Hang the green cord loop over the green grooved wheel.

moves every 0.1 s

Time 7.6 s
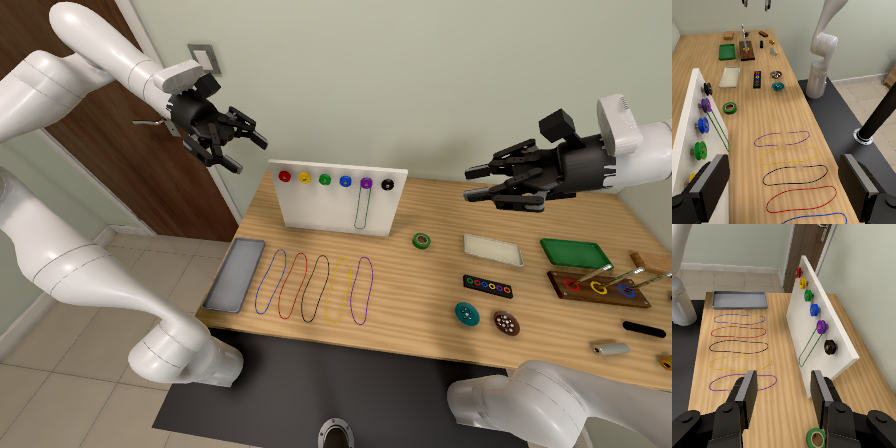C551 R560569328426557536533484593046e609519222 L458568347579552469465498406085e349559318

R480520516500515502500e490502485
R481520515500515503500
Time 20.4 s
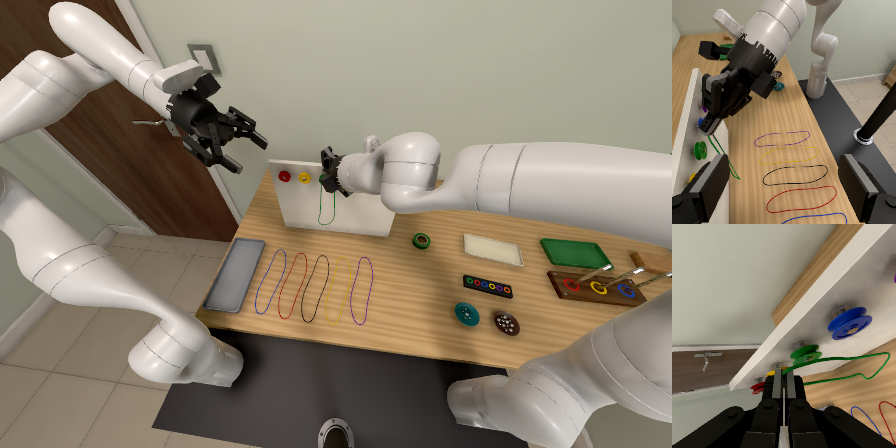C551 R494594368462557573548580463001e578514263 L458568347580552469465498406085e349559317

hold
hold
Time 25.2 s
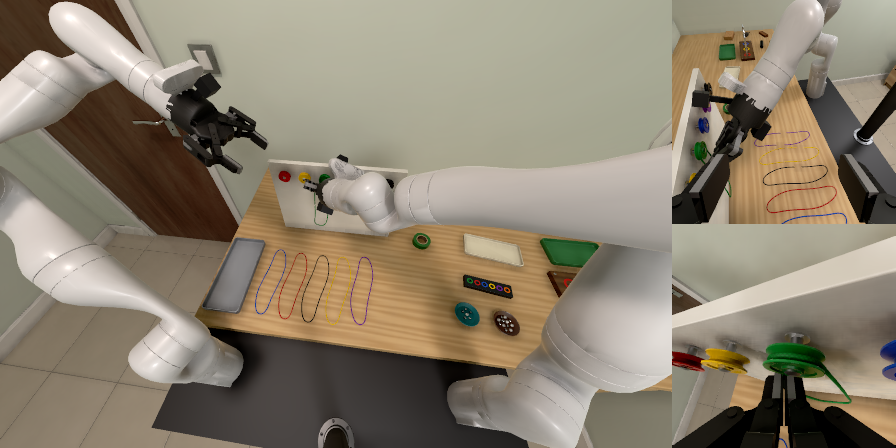C551 R486614374462557572586551506001e563519277 L458568347580552469465498406085e349559317

hold
hold
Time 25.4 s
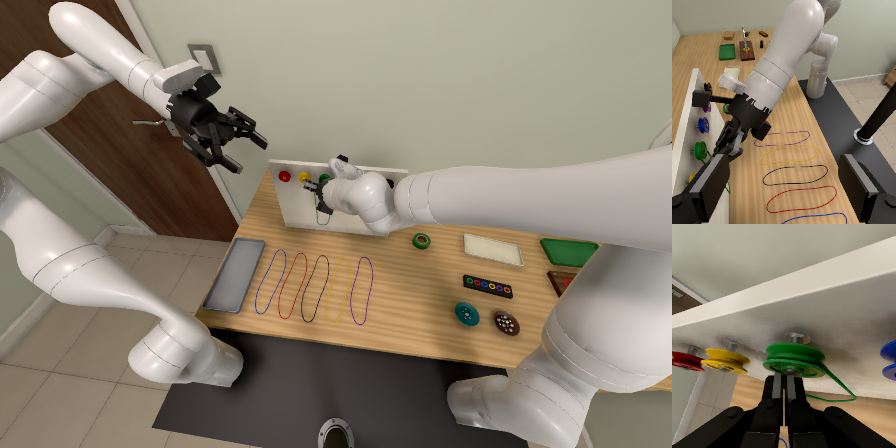C551 R486614374462557572586551506001e563519277 L458568347580552469465498406085e349559317

hold
hold
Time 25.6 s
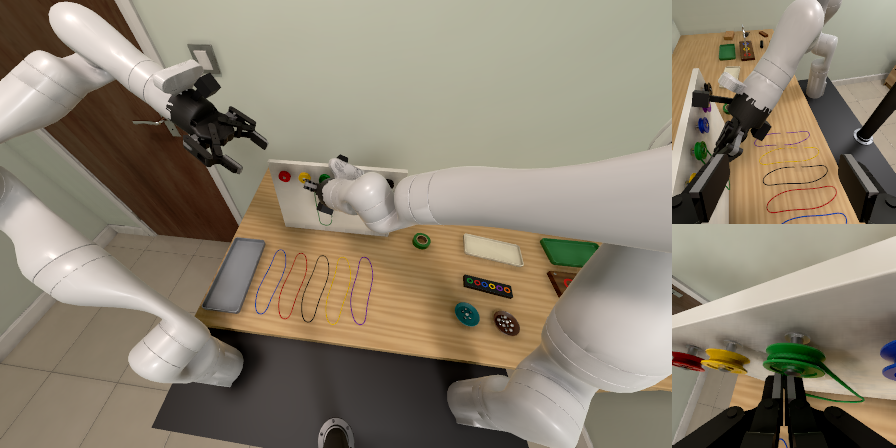C551 R486614374462557572586551506001e563519277 L458568347580552469465498406085e349559317

hold
hold
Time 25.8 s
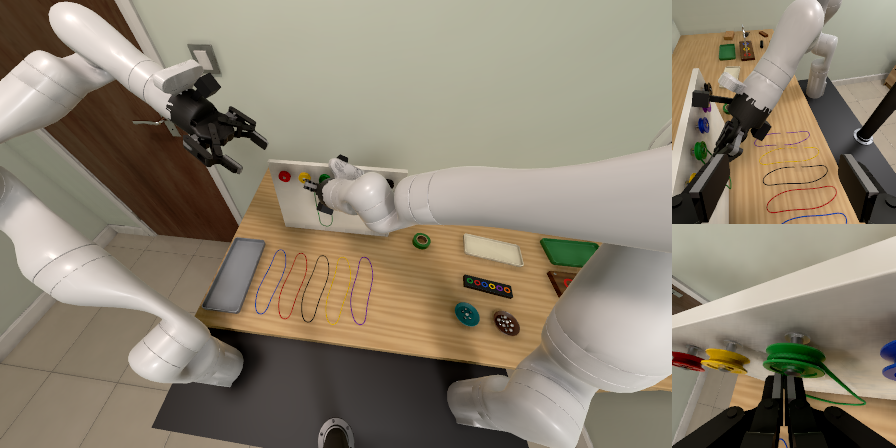C551 R486614374462557572586551506001e563519277 L458568347580552469465498406085e349559317

hold
hold
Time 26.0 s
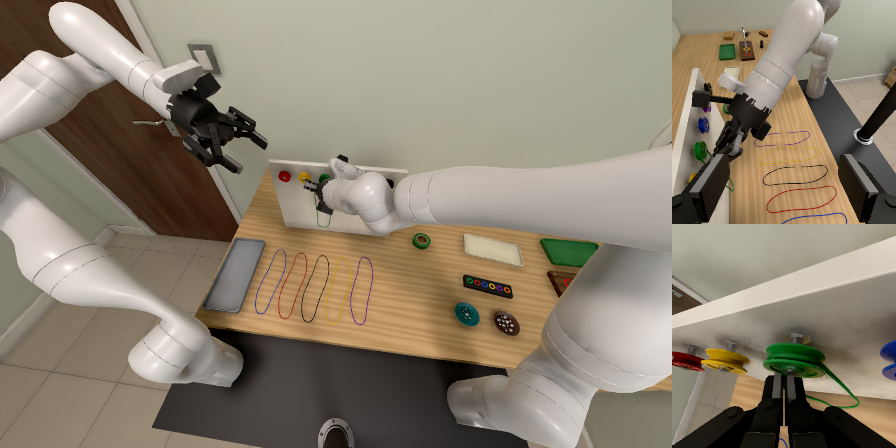C551 R486614374462557572586551506001e563519277 L458568347580552469465498406085e349559317

hold
hold
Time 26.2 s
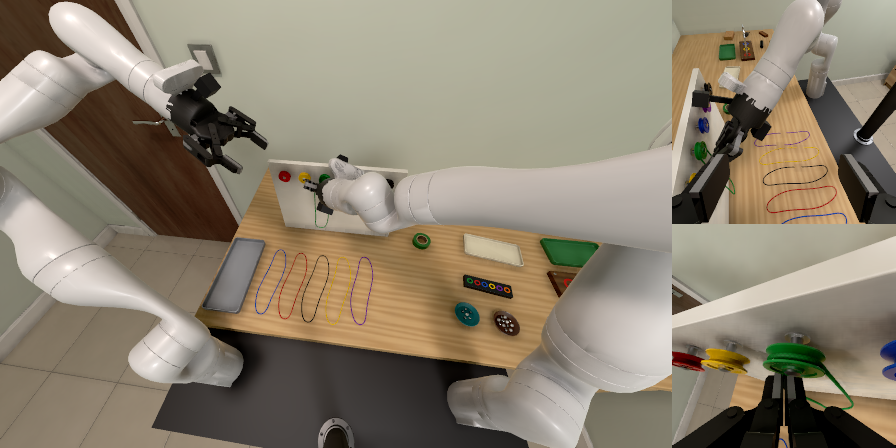C551 R486614374462557572586551506001e563519277 L458568347580552469465498406085e349559317

hold
hold
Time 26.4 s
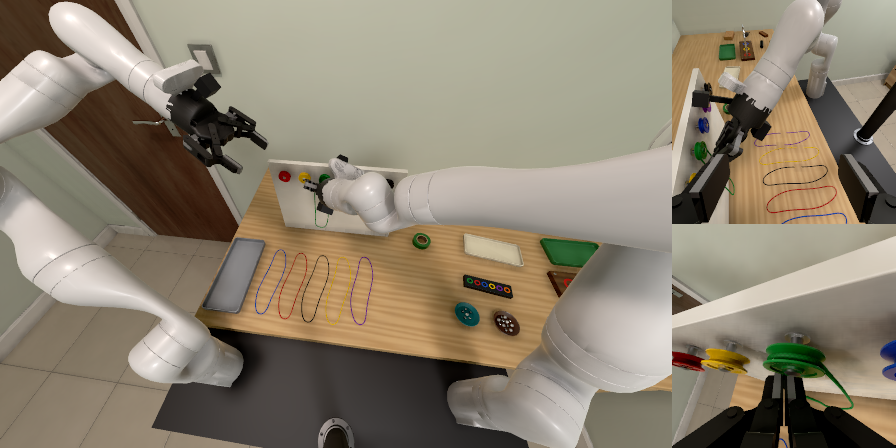C551 R486614374462557572586551506001e563519277 L458568347580552469465498406085e349559317

hold
hold
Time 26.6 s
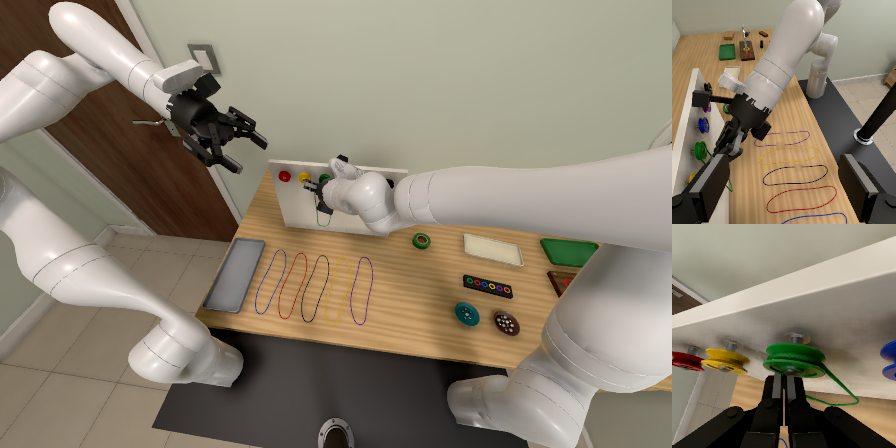C551 R486614374462557572586551506001e563519277 L458568347580552469465498406085e349559317

hold
hold
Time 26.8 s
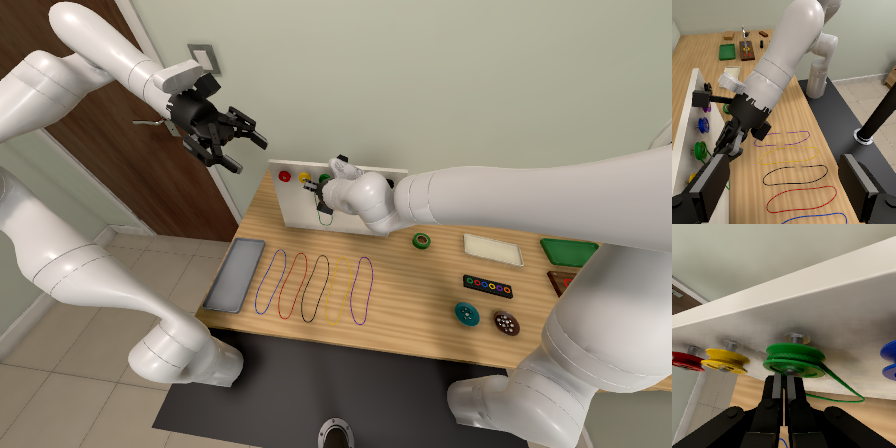C551 R486614374462557572586551506001e563519277 L458568347580552469465498406085e349559317

R500500500500500500512
hold
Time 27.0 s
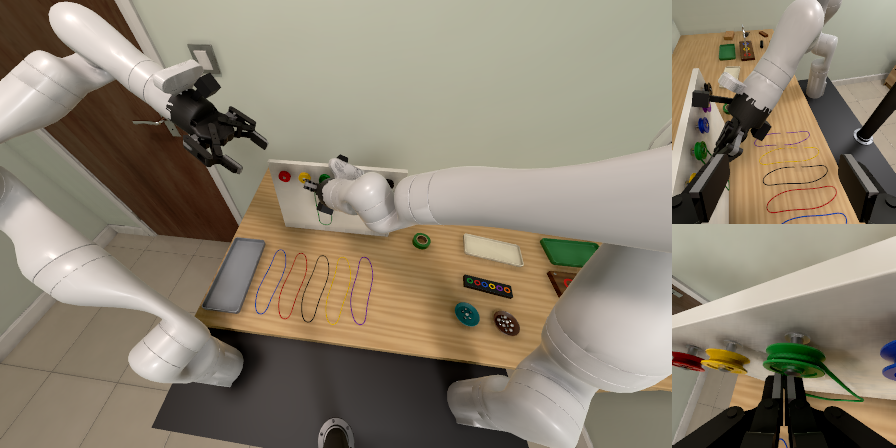C551 R486614374462557572586551506001e563519277 L458568347580552469465498406085e349559317

hold
hold
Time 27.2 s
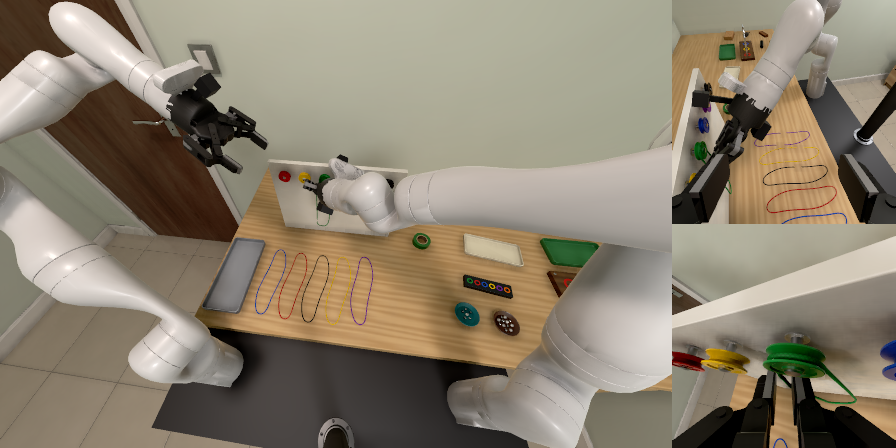C551 R486614374462557572586551506014e563519277 L458568347580552469465498406085e349559317

hold
R501500497
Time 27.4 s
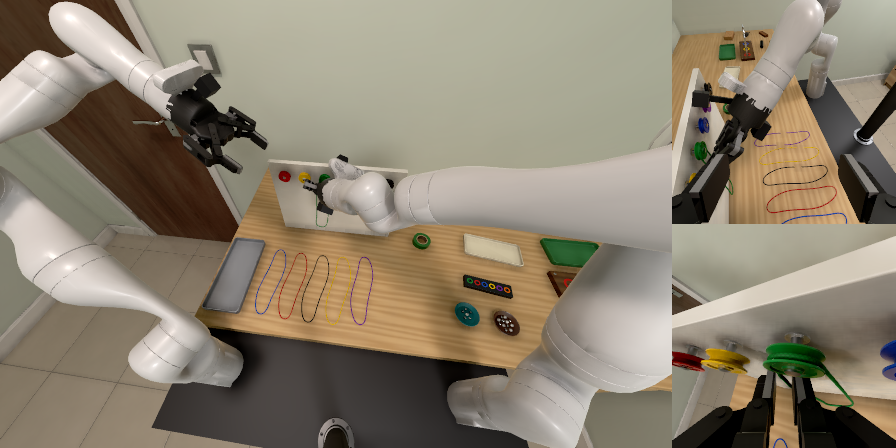C551 R486614374462557573586551506014e563519277 L458568347580552469465498406085e349559317

R502499493500500499500
R502497486
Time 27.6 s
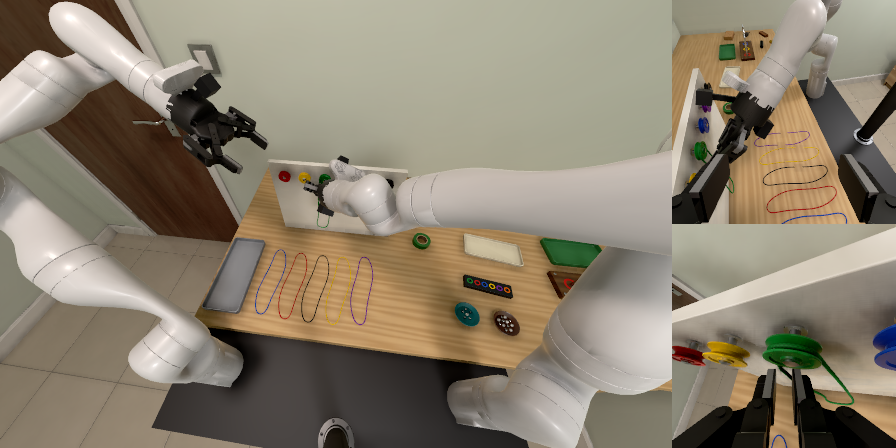C551 R486614372462557572586550506014e564519276 L458568347580552469465498406085e349559317

R504495480500500500540
R505490471500499500540
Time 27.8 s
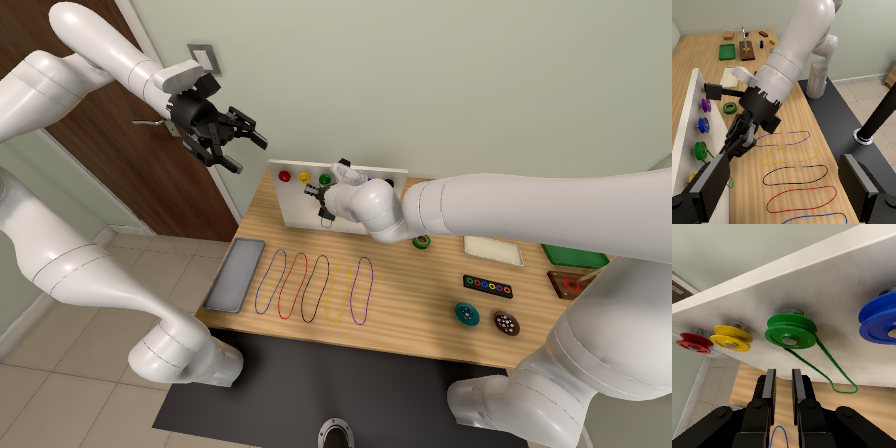C551 R487613366462557572586550506014e566518273 L458568347580552469465498406085e349559317

R506485466500499499540
R506483466500500499540
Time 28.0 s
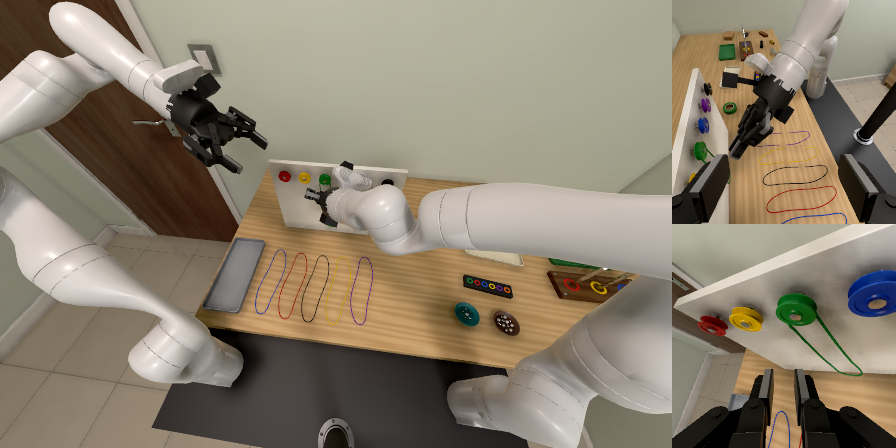C551 R489609359461557572586550507024e570516267 L458568347580552469465498406085e349559317

R506484469499501500540
R504487476499500500540
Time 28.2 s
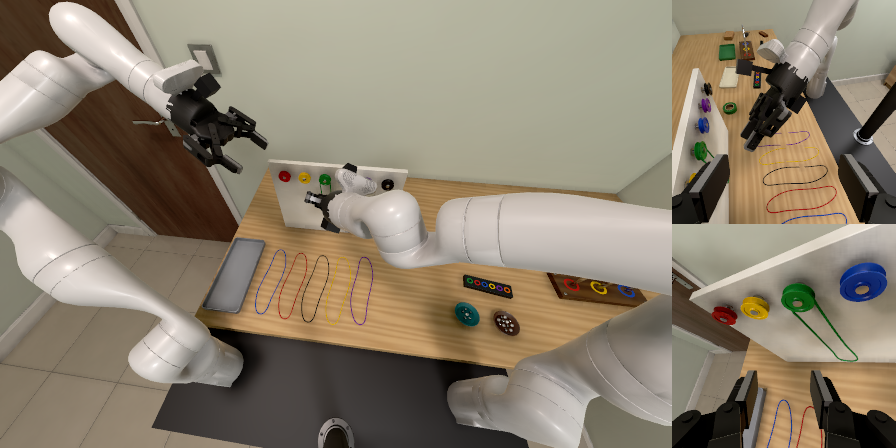C551 R490605352461557572586550506052e575514261 L458568347580552469465498406085e349559317

R503492486500500499540
R501498494500500499532
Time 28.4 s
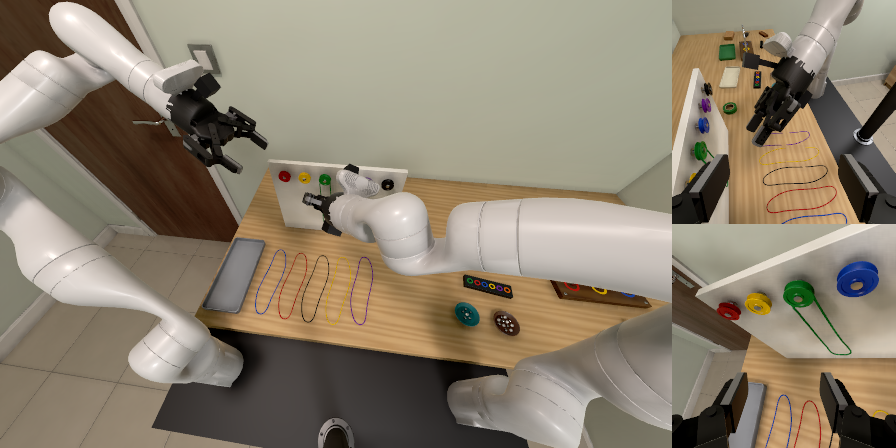C551 R490604349462557572587550507066e577514259 L458568347580552469465498406085e349559317

hold
hold
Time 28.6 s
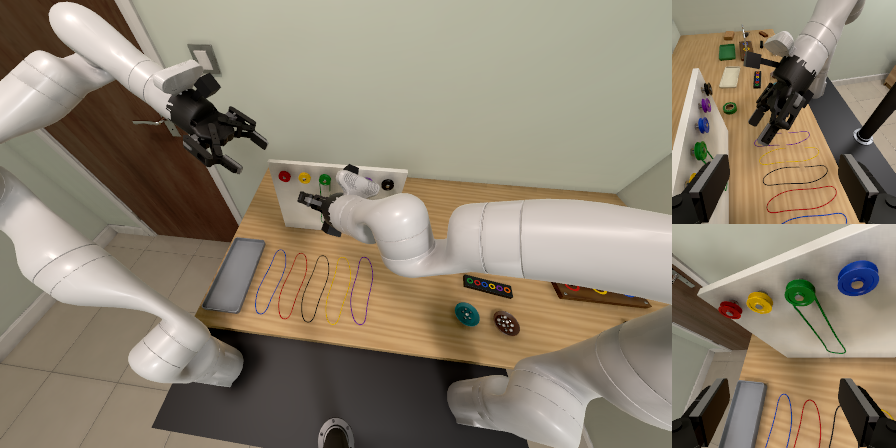C551 R490604349462557572587550507086e578514259 L458568347580552469465498406085e349559317

hold
hold
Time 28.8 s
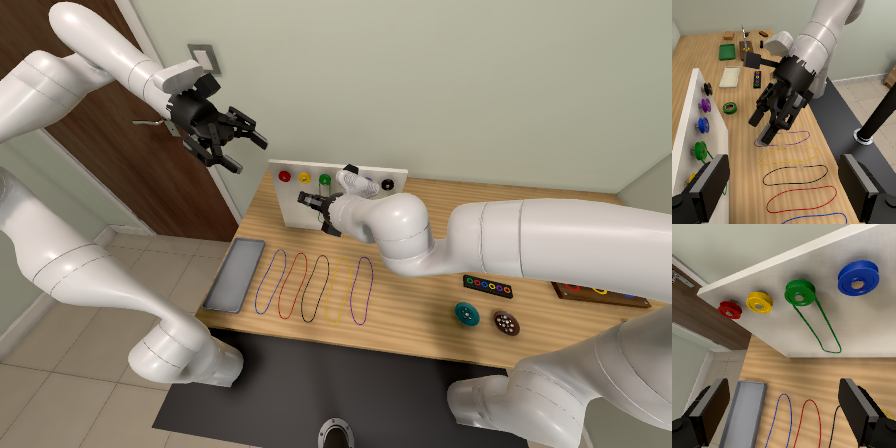C551 R490604349462558572587550507086e577514259 L458568347580552469465498406085e349559317

R500500500
hold
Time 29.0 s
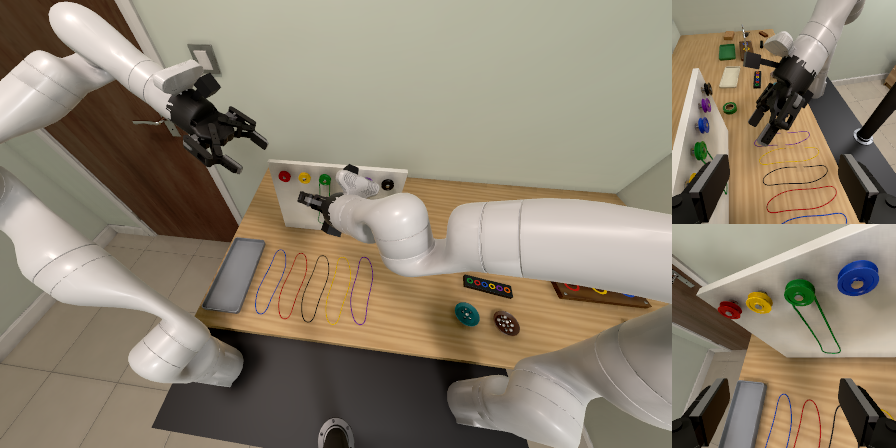C551 R490604349462558572587550506086e577514259 L458568347580552469465498406085e349559317

hold
hold
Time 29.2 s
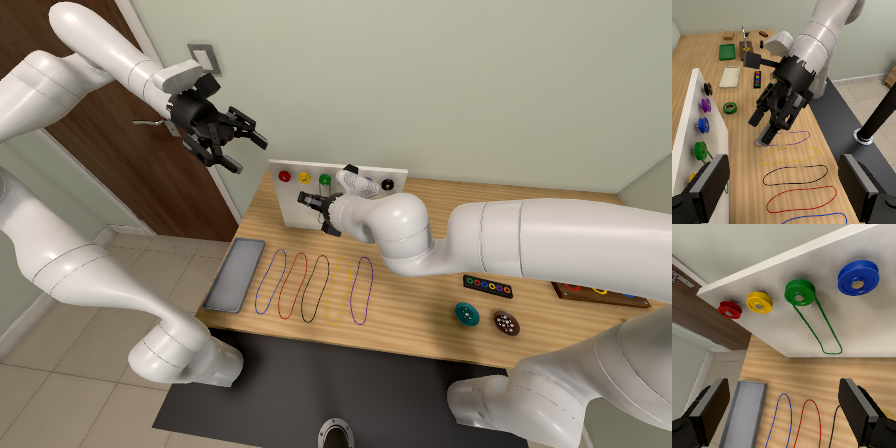C551 R490604349462558572587550506086e577514259 L458568347580552469465498406085e349559317

hold
hold
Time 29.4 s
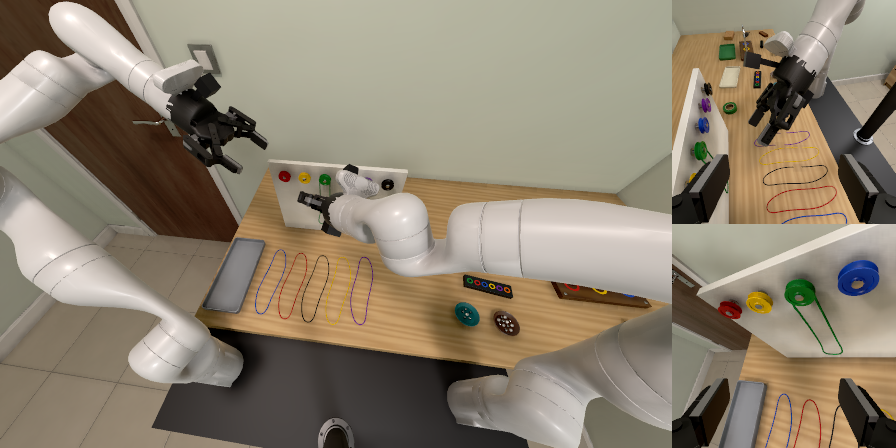C551 R490604349462558572587550506086e577514259 L458568347580552469465498406085e349559317

hold
hold
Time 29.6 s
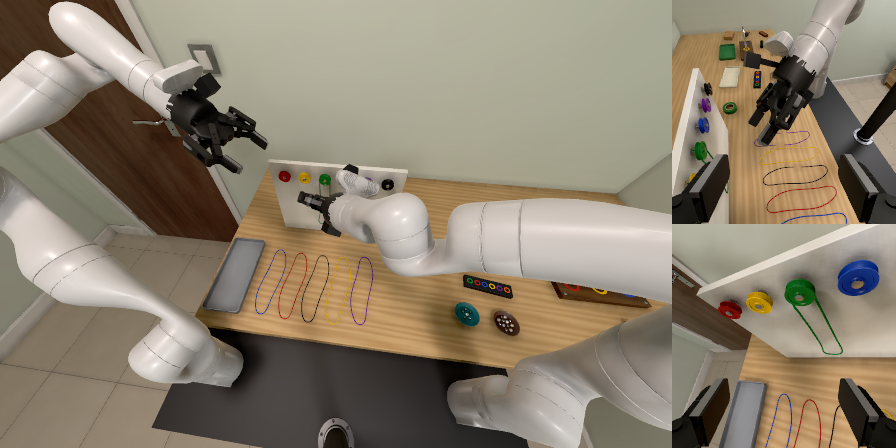C551 R490604349462558572587550506086e577514259 L458568347580552469465498406085e349559317

hold
hold
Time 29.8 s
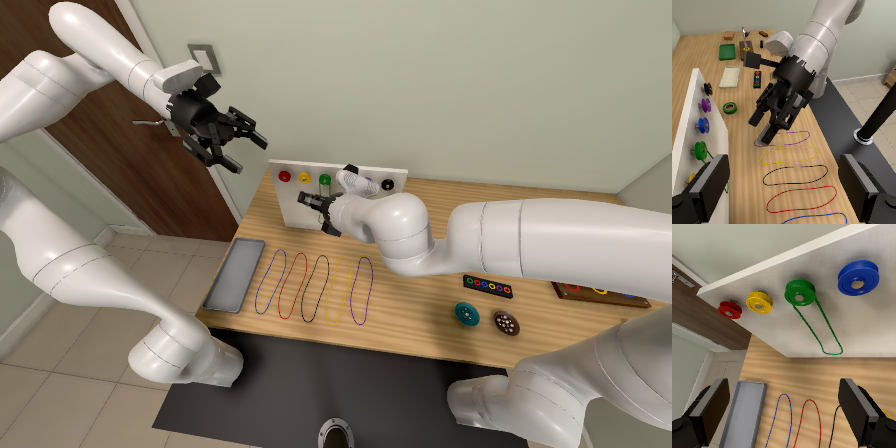C551 R490604349462558572587550506086e577514259 L458568347580552469465498406085e349559317

done
